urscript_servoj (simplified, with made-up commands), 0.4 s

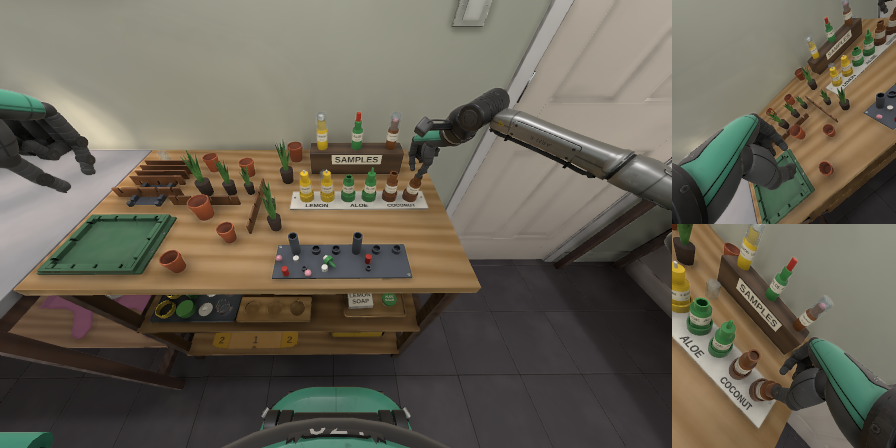R joints 85 48 -79 82 -110 57 -159, 644 -219 103, 0 0 -100, 96 28 0, 8, tips 16 32 125, 16 66 126, 6 43 74, -10 40 66, -21 39 59. L joints 102 102 -69 126 95 -76 16, 392 370 274, 0 0 -100, -98 18 0, 11, tips 14 -29 124, 15 -66 125, 7 -43 74, -10 -40 66, -21 -39 60. Torso joints 253. Base. Head 0 42. Camera 132 1 463, 66 0 -75, 0 -100 0
right: servoj([1.4833, 0.8326, -1.3718, 1.4286, -1.9269, 0.9897, -2.7792])
right: rq_move(235)
right: set_thumb([0.016, 0.032, 0.125])
right: set_index([0.016, 0.066, 0.126])
right: set_middle([0.006, 0.043, 0.074])
right: set_ring([-0.010, 0.040, 0.066])
right: set_little([-0.021, 0.039, 0.059])
left: servoj([1.7850, 1.7780, -1.2058, 2.1940, 1.6618, -1.3299, 0.2719])
left: rq_move(225)
left: set_thumb([0.014, -0.029, 0.124])
left: set_index([0.015, -0.066, 0.125])
left: set_middle([0.007, -0.043, 0.074])
left: set_ring([-0.010, -0.040, 0.066])
left: set_little([-0.021, -0.039, 0.060])
set_torso([0.253])
set_base([0.000, 0.000, 0.0000])
set_head([0.0000, 0.7331])

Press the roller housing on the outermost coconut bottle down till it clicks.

right: servoj([1.4805, 0.8455, -1.3731, 1.4475, -1.9356, 0.9882, -2.7692])
right: rq_move(191)
right: set_thumb([0.016, 0.016, 0.127])
right: set_ring([-0.010, 0.041, 0.066])
left: servoj([1.7866, 1.7807, -1.2044, 2.1974, 1.6633, -1.3312, 0.2728])
left: set_ring([-0.010, -0.040, 0.065])
set_base([0.000, 0.000, 0.0001])
